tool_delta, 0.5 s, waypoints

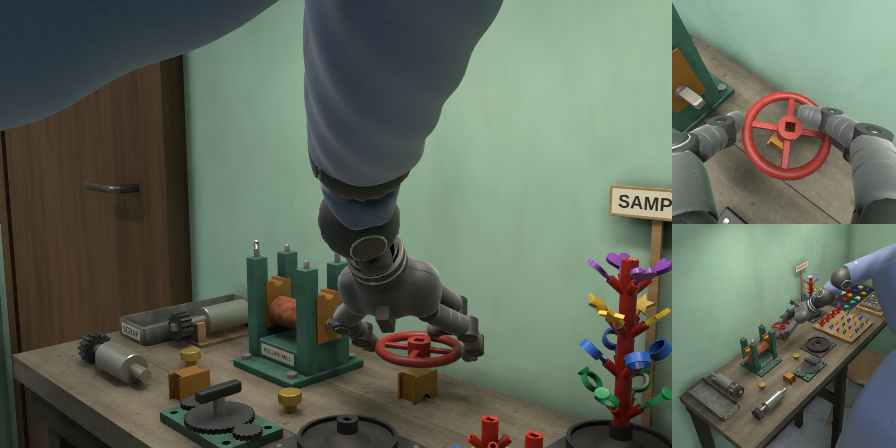R 92 277 858, 27 67 69, 95 -10 -28, 79, tips 0 -56 176, 15 25 174, -15 67 177. Camera 1172, 0 15 99, 100 1 0

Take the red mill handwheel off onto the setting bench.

R486497511500500502508t500496500i500505500m500504500
